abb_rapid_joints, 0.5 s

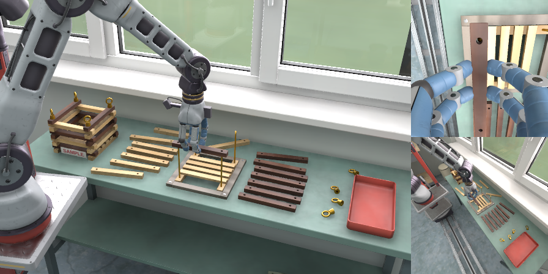R joints -36 24 111 0 46 -43, 719 301 863, 0 1 -100, 19 98 1, 12, tips 18 -14 146, 18 15 146, -18 14 146, -18 -14 146. Torso joints 296. Base. Camera 932 -828 1584, -13 85 -52, 99 16 0
MoveAbsJ [-36.4,23.8,110.5,0.5,45.6,-43.1], vmax, fine, tool0;
g_MoveTo 12.4;
Set_thumb [18.4,-13.7,146.0];
Set_index [18.4,14.8,145.9];
Set_middle [-18.4,14.3,145.8];
Set_ring [-18.4,-14.2,145.7];
Set_torso [296.0];
Set_base [0.0,0.0,0.0];

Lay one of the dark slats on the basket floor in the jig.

MoveAbsJ [-36.4,25.8,111.6,0.5,42.3,-43.2], vmax, fine, tool0;
g_MoveTo 0.5;
Set_thumb [18.4,-0.2,140.0];
Set_index [18.4,-3.2,138.0];
Set_middle [-18.4,-3.6,137.1];
Set_ring [-18.4,4.4,137.6];
Set_base [0.2,-0.1,0.0];
